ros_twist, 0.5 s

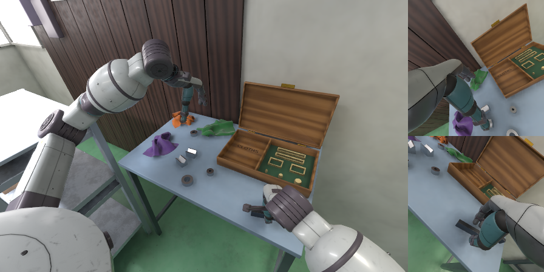R 655 -167 894, 0 0 -100, 96 28 0, 33, tips 21 31 153, 30 85 155, 6 85 154. L 765 192 1180, 0 0 -100, -100 0 0, 119, tips 22 14 152, 30 -130 154, 6 -130 154. Base. Camera 239 -205 1554, 65 45 -61, 52 -85 -8

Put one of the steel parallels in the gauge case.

right_twist: {linear: {x: 0.001, y: -0.002, z: -0.020}, angular: {x: 0.00, y: 0.00, z: 0.00}}
right_gripper: {position: 0.033}
right_thumb: {thumb_x: 0.000, thumb_y: 0.000, thumb_z: 0.000}
right_index: {index_x: 0.000, index_y: 0.000, index_z: 0.000}
right_middle: {middle_x: 0.000, middle_y: 0.000, middle_z: 0.000}
left_twist: {linear: {x: 0.000, y: 0.000, z: 0.000}, angular: {x: 0.00, y: 0.00, z: 0.00}}
left_gripper: {position: 0.119}
left_thumb: {thumb_x: 0.000, thumb_y: 0.000, thumb_z: 0.000}
left_index: {index_x: 0.000, index_y: 0.000, index_z: 0.000}
left_middle: {middle_x: 0.000, middle_y: 0.000, middle_z: 0.000}
cmd_vel: {linear: {x: 0.000, y: 0.000}, angular: {z: 0.000}}
